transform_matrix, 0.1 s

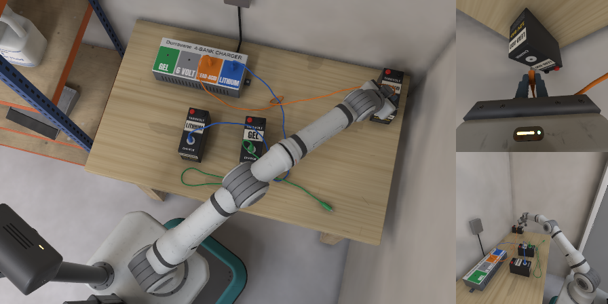R 890 -262 149, 68 -23 -70, 30 95 -2, 14. Base. Camera 188 -281 1538, 19 21 -96, 61 -79 -6
matrix: -0.671 0.299 0.679 0.890 0.197 0.954 -0.225 -0.262 -0.715 -0.018 -0.699 0.149; gripper: 0.014
base: 0.000 0.000 0.000

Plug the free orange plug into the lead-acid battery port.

matrix: -0.661 0.302 0.687 0.897 0.211 0.953 -0.216 -0.263 -0.720 0.002 -0.694 0.137; gripper: 0.000
